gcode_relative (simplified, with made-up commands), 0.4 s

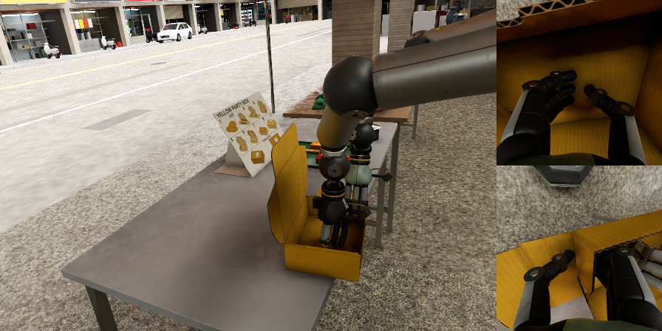R 476 -127 34, -2 32 -95, -5 94 32, 12, tips 0 -17 144, 23 14 147, 0 12 147, -23 12 147. L 511 34 19, 3 2 -100, 13 99 3, 13, tips 0 17 143, 23 -13 144, 0 -13 145, -23 -14 145. Base. Camera 298 830 614, 45 -80 -39, -89 -45 -9

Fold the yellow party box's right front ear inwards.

T1 G91 G1 X0.6 Y-2.3 Z2.9 A6.8 B0.2 C0.0 S0.0
T1 M100 (thumb) 0.0 4.1 1.0
T1 M100 (index) 0.0 -5.9 0.3
T1 M100 (middle) 0.0 -5.4 0.1
T1 M100 (ring) 0.0 -5.2 0.1
T2 G91 G1 X0.0 Y0.0 Z0.0 A0.0 B0.0 C0.0 S18.1
